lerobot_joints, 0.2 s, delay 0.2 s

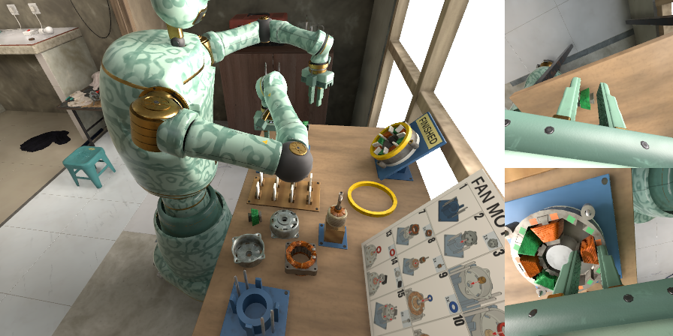R joints 86 13 -82 119 -148 128 158, 362 -1 55, 0 0 -100, -98 17 0, 24. L joints 108 45 -94 101 127 -107 -45, 532 221 100, 0 0 -100, 71 -71 0, 24. Torso joints 222. Base. Camera 357 -752 593, -7 76 -64, 100 4 -7
{"right_j1.pos": 86.0, "right_j2.pos": 12.8, "right_j3.pos": -81.5, "right_j4.pos": 118.9, "right_j5.pos": -148.5, "right_j6.pos": 127.9, "right_j7.pos": 158.0, "right_grip.pos": 22, "left_j1.pos": 108.0, "left_j2.pos": 45.0, "left_j3.pos": -94.5, "left_j4.pos": 100.6, "left_j5.pos": 127.0, "left_j6.pos": -106.9, "left_j7.pos": -45.4, "left_grip.pos": 22, "t1.pos": 221.7, "forward.pos": 0.0, "left.pos": 0.0, "turn_left.pos": 0.0}

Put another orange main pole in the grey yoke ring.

{"right_j1.pos": 87.6, "right_j2.pos": 12.1, "right_j3.pos": -80.4, "right_j4.pos": 118.8, "right_j5.pos": -147.2, "right_j6.pos": 129.2, "right_j7.pos": 157.9, "right_grip.pos": 22, "left_j1.pos": 108.0, "left_j2.pos": 45.0, "left_j3.pos": -94.5, "left_j4.pos": 100.7, "left_j5.pos": 127.0, "left_j6.pos": -106.9, "left_j7.pos": -45.4, "left_grip.pos": 22, "t1.pos": 221.7, "forward.pos": 0.2, "left.pos": -0.2, "turn_left.pos": 0.0}
